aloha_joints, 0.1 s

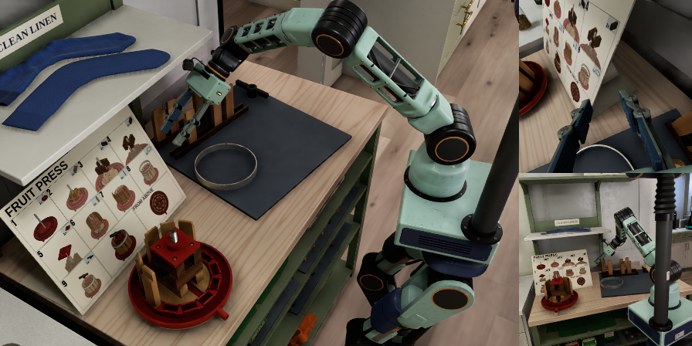R joints -11 44 -35 88 82 64 63, 698 41 170, 45 57 -68, 82 -56 8, 48. Torso joints 386. Base. Camera 155 1094 1108, 21 -70 -68, -96 -28 0
[-0.194, 0.763, -0.618, 1.528, 1.426, 1.122, 1.101, 0.35, 0.386, 0.000, 0.000, 0.000]

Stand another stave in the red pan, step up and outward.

[-0.042, 0.865, -0.581, 1.351, 1.432, 1.243, 1.062, 0.35, 0.386, 0.000, 0.000, 0.000]
